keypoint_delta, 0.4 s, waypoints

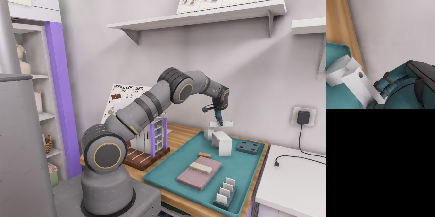R 281 326 932, 27 96 5, 9 -8 99, 10, tips 12 26 104, 21 47 106, 5 49 105. Base. Camera 438, 0 26 97, 100 2 0

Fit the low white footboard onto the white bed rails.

R402360450498500526485502506t500505499i499497499m500498499
